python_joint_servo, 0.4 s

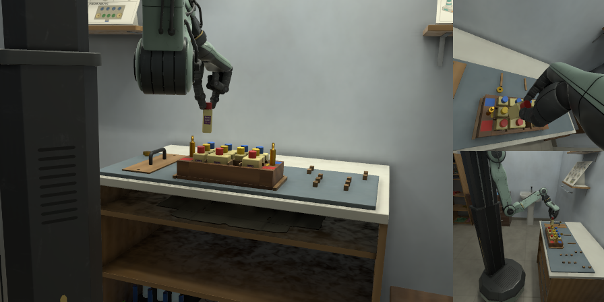R joints -58 4 115 -27 -93 43, 403 364 224, -1 2 -100, 99 13 0, 6, tips 20 37 149, 22 72 150, 8 54 76, -13 51 68. Torso joints 808. Base. Camera -251 -663 327, 56 80 -19, 82 -57 3
arm.servo_j([-1.007, 0.073, 2.008, -0.467, -1.617, 0.747])
arm.gripper.move(0.006)
arm.move_thumb(0.020, 0.037, 0.149)
arm.move_index(0.022, 0.072, 0.150)
arm.move_middle(0.008, 0.054, 0.076)
arm.move_ring(-0.013, 0.051, 0.068)
torso.move(0.808)
base.move(0.000, 0.000, 0.000)

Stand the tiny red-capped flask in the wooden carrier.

arm.servo_j([-0.897, 0.040, 1.981, -0.577, -1.687, 0.961])
arm.gripper.move(0.000)
arm.move_thumb(0.021, 0.049, 0.146)
arm.move_index(0.023, 0.061, 0.147)
arm.move_ring(-0.013, 0.051, 0.067)
